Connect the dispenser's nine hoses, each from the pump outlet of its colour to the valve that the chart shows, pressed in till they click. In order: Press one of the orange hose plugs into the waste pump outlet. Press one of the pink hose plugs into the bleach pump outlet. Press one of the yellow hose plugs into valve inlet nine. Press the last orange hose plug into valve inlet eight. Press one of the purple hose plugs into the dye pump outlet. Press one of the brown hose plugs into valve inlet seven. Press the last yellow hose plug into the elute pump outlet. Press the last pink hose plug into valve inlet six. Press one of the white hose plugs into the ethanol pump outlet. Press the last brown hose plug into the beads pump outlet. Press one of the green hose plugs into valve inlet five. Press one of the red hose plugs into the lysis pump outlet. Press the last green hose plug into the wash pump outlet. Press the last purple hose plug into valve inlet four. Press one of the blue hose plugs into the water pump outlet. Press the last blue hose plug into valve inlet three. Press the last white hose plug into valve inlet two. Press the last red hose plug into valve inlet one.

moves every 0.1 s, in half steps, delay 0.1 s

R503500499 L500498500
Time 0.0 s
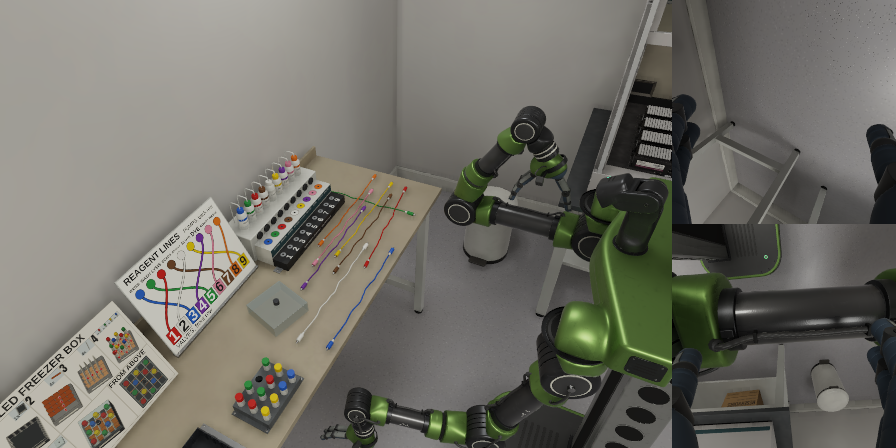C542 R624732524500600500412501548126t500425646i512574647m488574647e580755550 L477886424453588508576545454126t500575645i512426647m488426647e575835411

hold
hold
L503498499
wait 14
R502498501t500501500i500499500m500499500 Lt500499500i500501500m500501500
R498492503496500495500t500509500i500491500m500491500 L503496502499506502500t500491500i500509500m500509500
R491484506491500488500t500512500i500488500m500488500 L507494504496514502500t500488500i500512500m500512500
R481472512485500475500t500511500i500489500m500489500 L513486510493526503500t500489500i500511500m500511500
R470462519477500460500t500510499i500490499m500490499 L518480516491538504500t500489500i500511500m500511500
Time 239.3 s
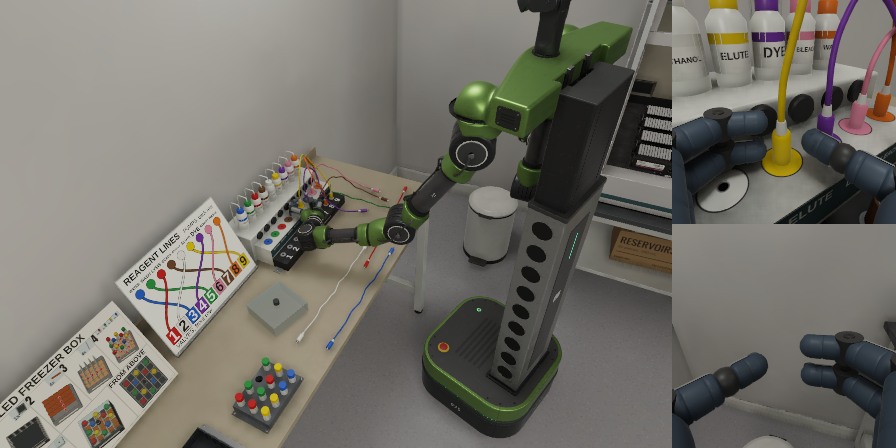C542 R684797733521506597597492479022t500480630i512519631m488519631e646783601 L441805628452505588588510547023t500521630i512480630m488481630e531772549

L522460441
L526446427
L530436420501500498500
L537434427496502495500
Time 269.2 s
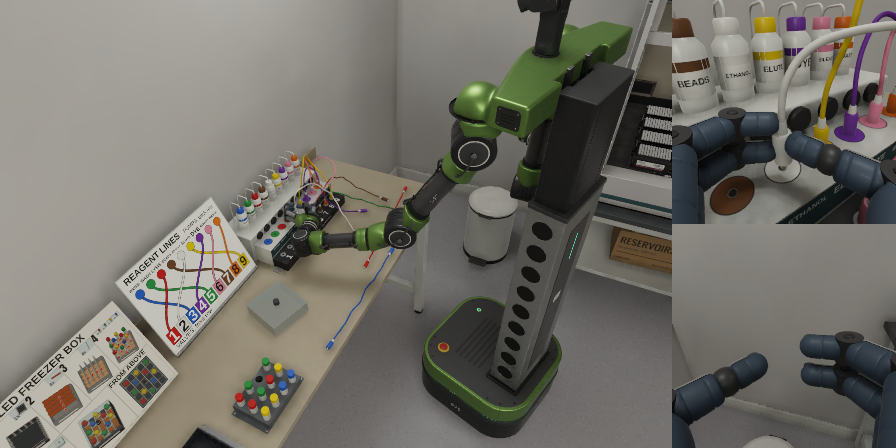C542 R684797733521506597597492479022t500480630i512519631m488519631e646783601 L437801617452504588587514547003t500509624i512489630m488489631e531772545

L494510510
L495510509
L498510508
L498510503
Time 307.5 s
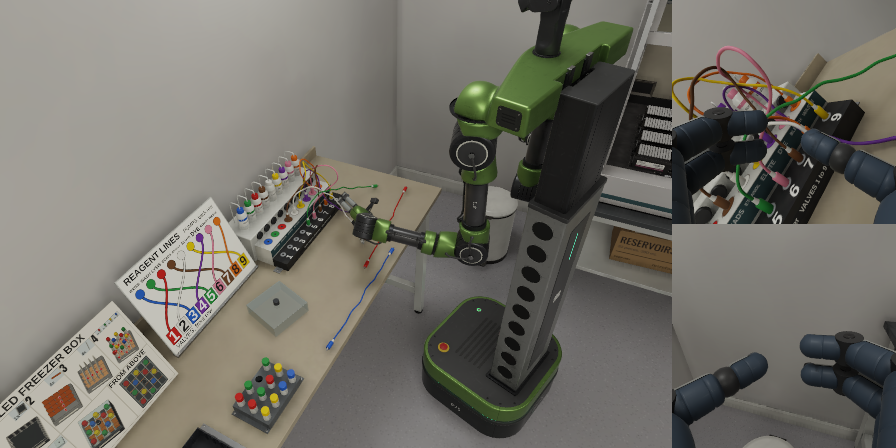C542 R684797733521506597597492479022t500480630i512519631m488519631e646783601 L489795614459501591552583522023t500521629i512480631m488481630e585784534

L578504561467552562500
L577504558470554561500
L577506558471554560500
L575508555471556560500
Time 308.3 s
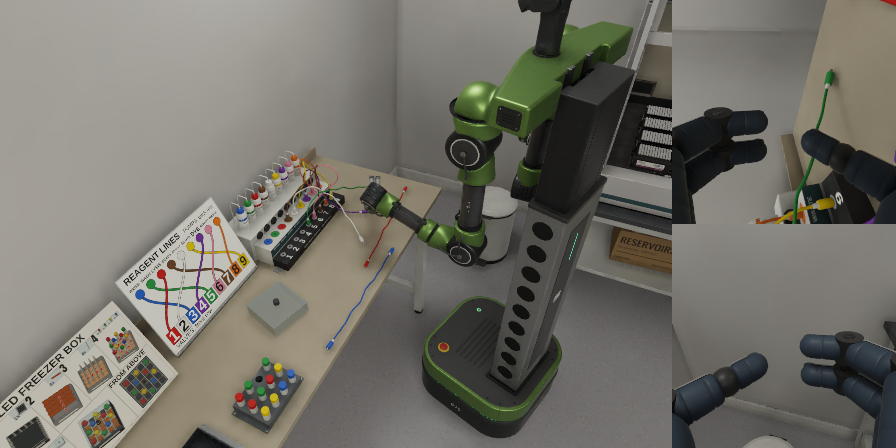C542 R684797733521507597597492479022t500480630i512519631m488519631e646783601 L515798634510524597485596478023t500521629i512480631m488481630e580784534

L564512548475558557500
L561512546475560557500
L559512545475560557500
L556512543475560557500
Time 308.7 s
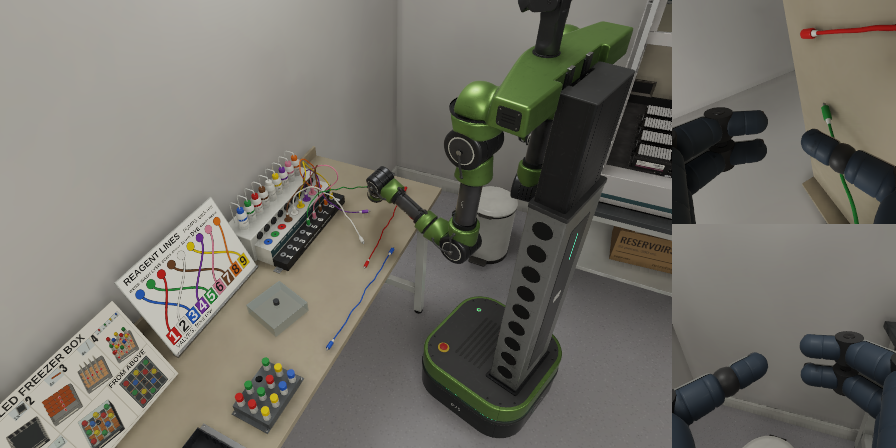C542 R684797733521507597597492479022t500480630i512519631m488519631e646783601 L525800642529543585448582476023t500521629i512480631m488481630e576784538

L553510544475560557500
L550510544473560556500
L546508544473560556500
L543508545471558555500
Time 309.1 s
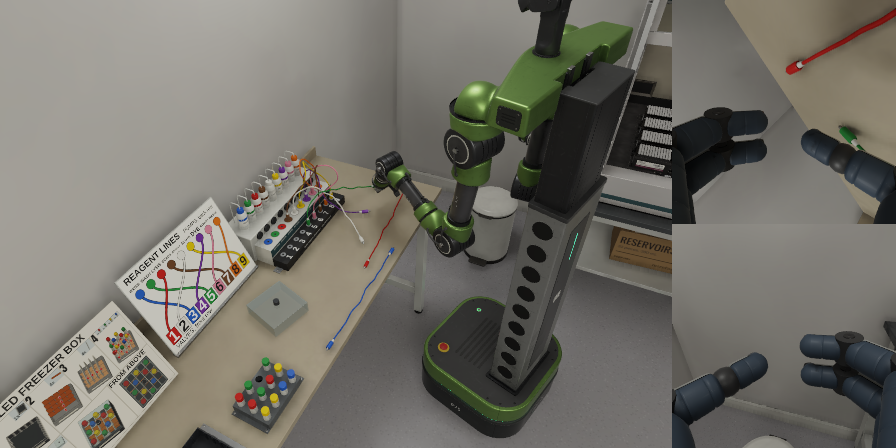C542 R684797733521507597597492479022t500480630i512519631m488519631e646783601 L534803648537565566419558488023t500521629i512480631m488481630e572784545

L540506545470558557500
L538504546469556556500
L534504544467556555500
L531506542466552552500
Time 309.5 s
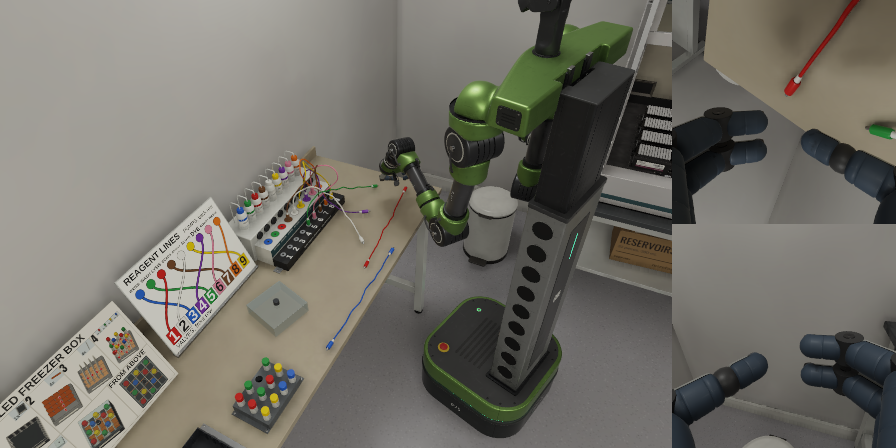C542 R684797733521507597597492479022t500480630i512519631m488519631e646783601 L541805655532585542405530510023t500521629i512480631m488481630e570782555

L527512537467546548500
L522522530471538541500
L516534524476530532500
L511544513485520521500
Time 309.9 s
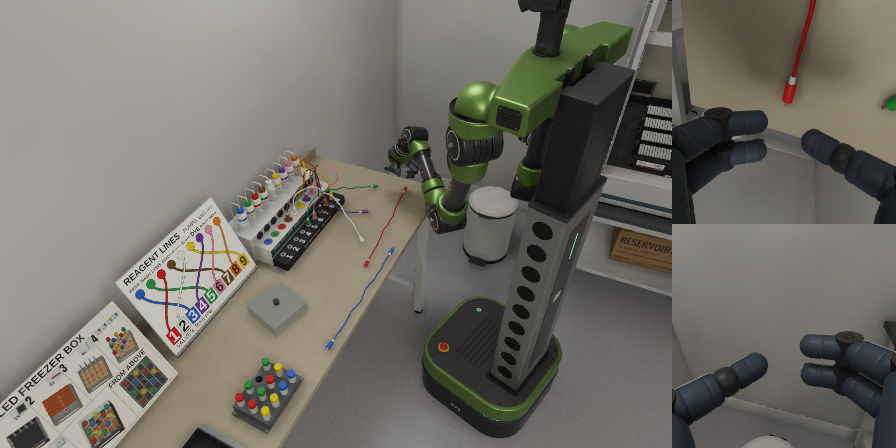C542 R684797733521507597597492479022t500480630i512519631m488519631e646783601 L545807661515597519406508532023t500521629i512480631m488481630e571780565

L506550506492512514500
L503544502
L503534499
L501520498
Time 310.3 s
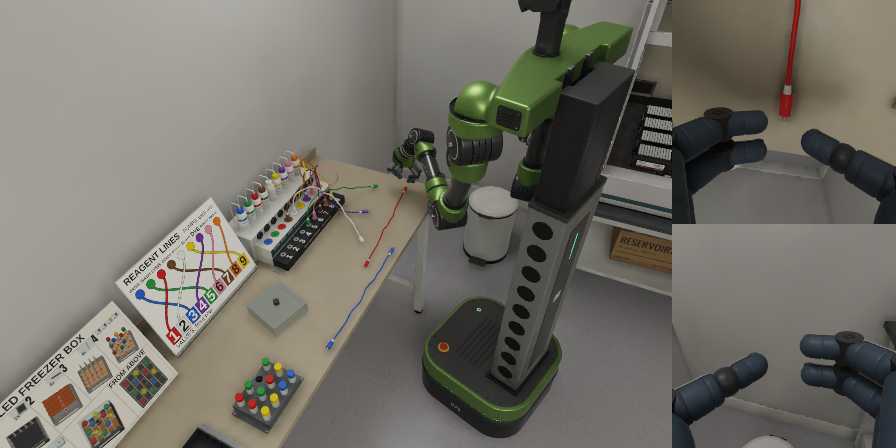C542 R684797733521507597597492479022t500480630i512519631m488519631e646783601 L546815663506599511409502540023t500521629i512480631m488481630e572779567

hold
hold
hold
hold
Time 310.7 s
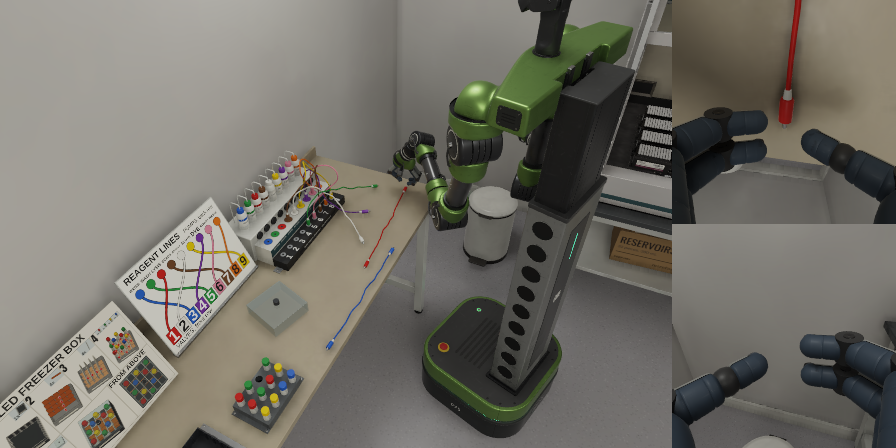C542 R684797733521507597597492479022t500480630i512519631m488519631e646783601 L546817663506599511409501541023t500521629i512480631m488481630e572779567

L499506497
L499512497500498500500
L498528499
L498540499
L498546499
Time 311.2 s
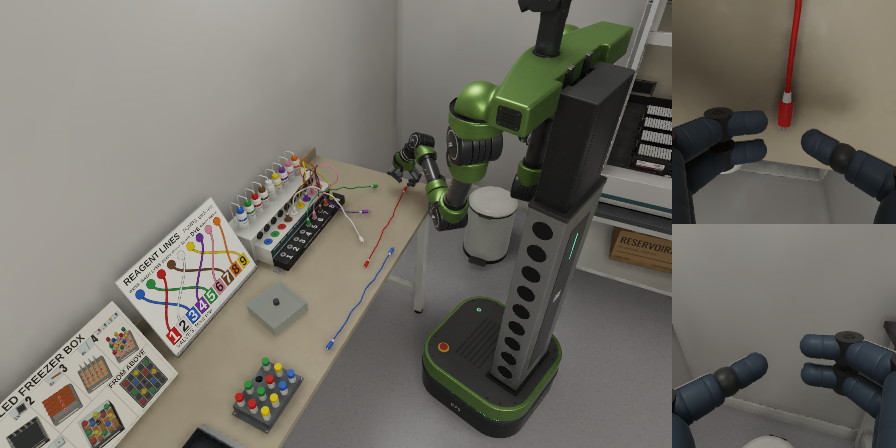C542 R684797733521507597597492479022t500480630i512519631m488519631e646783601 L546819663506599511408501540023t500521629i512480631m488481630e572779566

L499544497
L501540498
L502536497
L501530498
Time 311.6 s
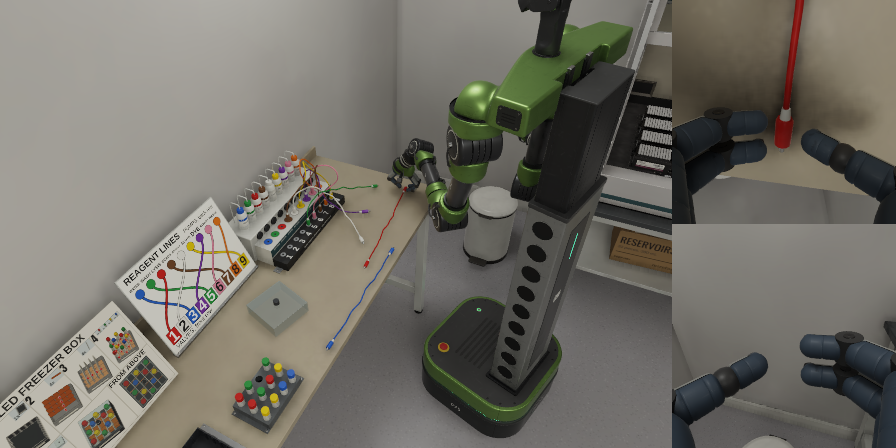C542 R684797733521507597597492479022t500480630i512519631m488519631e646783601 L546826663506599510408501540023t500521629i512480631m488481630e572780566

L499526497
L499516497
hold
Lt500497501i500504501m500505500
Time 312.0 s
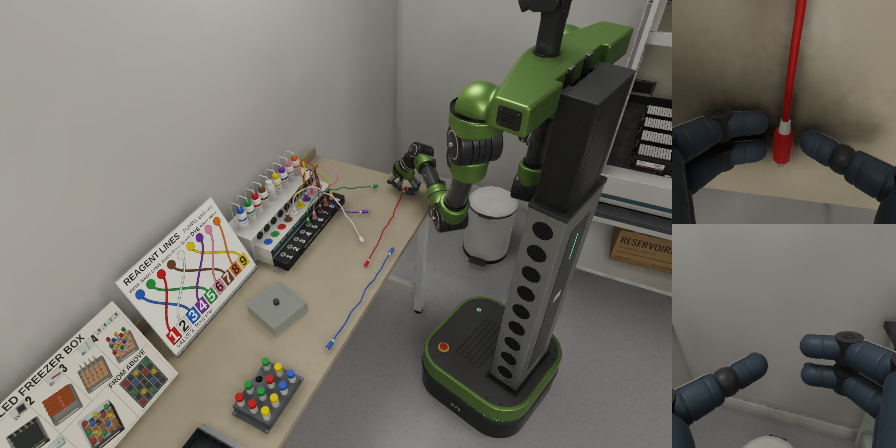C542 R684797733521506597597492479022t500480630i512519631m488519631e646783601 L545830664505599511408501540021t500520628i512481630m488481630e572780565

hold
Lm500505500
Lt500497502i500504501m500505500
Lm500505500
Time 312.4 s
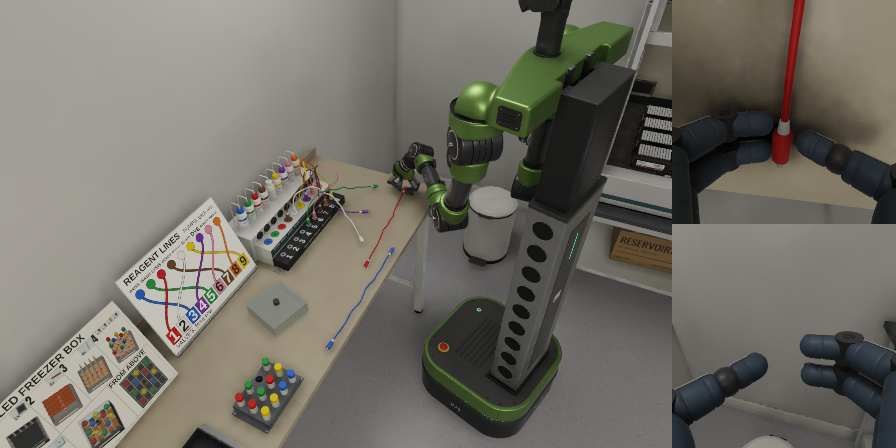C542 R684797733521507597597492479022t500480630i512519631m488519631e646783601 L545830664505599511408500540014t500517628i512485629m488485631e572780565

Lt500497502i500504501m500505500
L503512495t500502502i500504501m500500499
Lm500499499
Lt500498500i500501500m500504498
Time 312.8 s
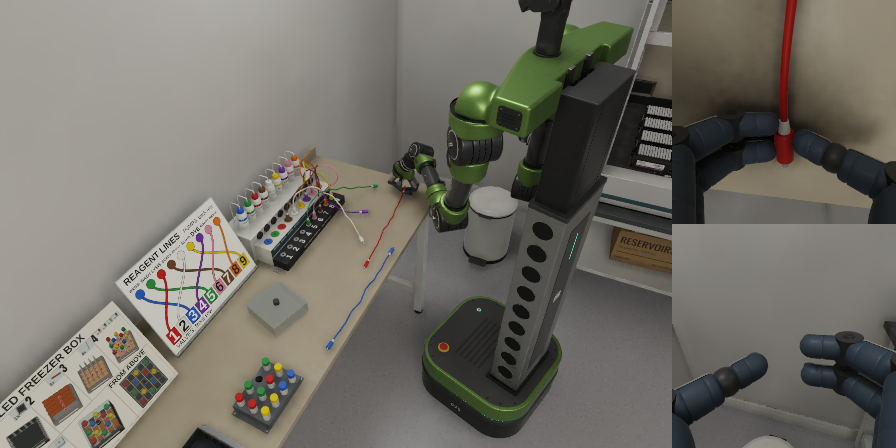C542 R684797733521507597597492479022t500480630i512519631m488519631e646783601 L545830664505599511408500540009t500514628i512488630m488488631e572780565

Lt500488494i500507497m500511495
Lt500481486i500512492m500517490
Lt500480485i500515491m500518489
hold
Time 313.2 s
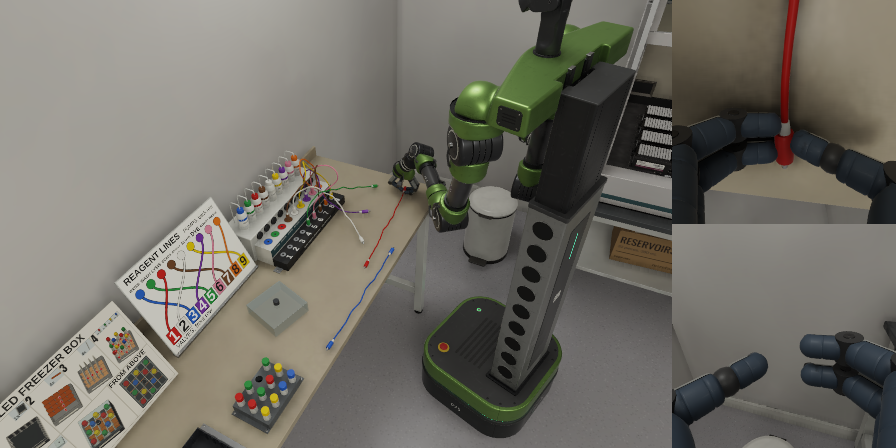C542 R684797733521507597597492479022t500480630i512519631m488519631e646783601 L546830664505599511408501540005t500512626i512490628m488489630e572780565

Lt500483488
L500502496
L500494496
L499482497
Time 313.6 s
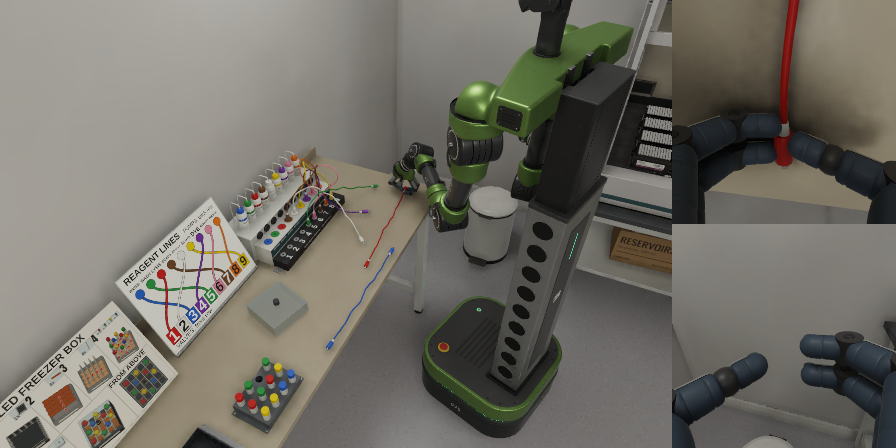C542 R684797733521507597597492479022t500480630i512519631m488519631e646783601 L546830664506599511408501540004t500511625i512490628m488489630e572780566

L499468497
L499456497
L501452498
L501456498
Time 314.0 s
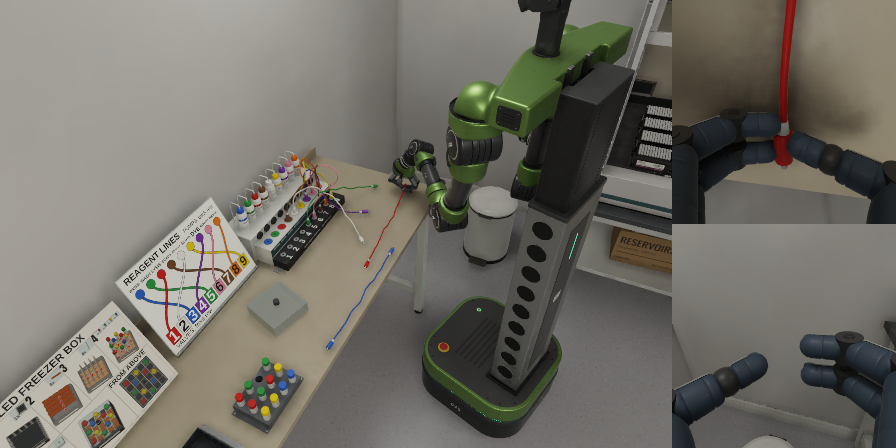C542 R684797733521507597597492479022t500480630i512519631m488519631e646783601 L546826663506599511408501540004t500511625i512490629m488489630e572780566

L501464498
L499476497
hold
L499494497
